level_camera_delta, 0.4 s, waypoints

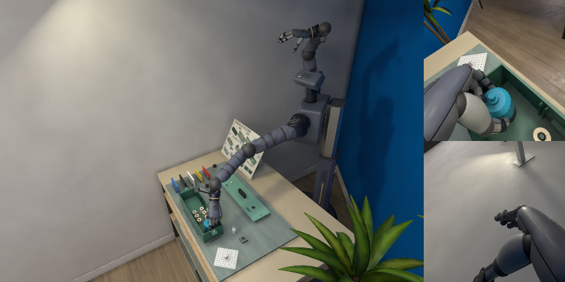R 425 393 1631, -62 73 28, -78 -60 -16, 96, tips 15 -12 123, 21 106 124, 4 106 125, -13 107 122, -28 104 102. L -129 1143 950, -30 95 -6, -18 0 98, 34, tips 15 -13 125, 15 -80 126, 6 -43 75, -10 -40 66, -21 -39 59. Base. Camera 1219, -5 53 84, 100 10 0

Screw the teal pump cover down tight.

R500500500 L499499500499570482483t500483498i502519497m500500497r500500497l500500497 B500500500
